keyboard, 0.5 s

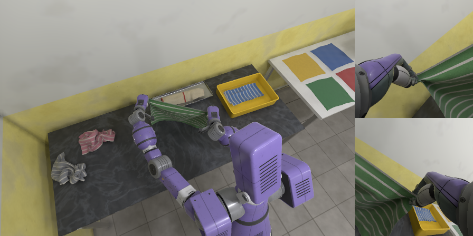R 196 1025 611, 2 86 50, 4 -50 86, 0, tips 14 39 125, 20 51 126, 4 51 125, -12 47 121. L -197 1031 697, 2 86 50, -4 50 -86, 0, tips 15 -47 123, 20 -54 126, 6 -45 125, -12 -47 121. Base. Camera 1308, 0 87 49, 100 0 0

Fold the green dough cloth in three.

R> a10 f48 s43 k5 L> a10 f48 s44 k5 thumb 0 2 1 index 0 -1 1
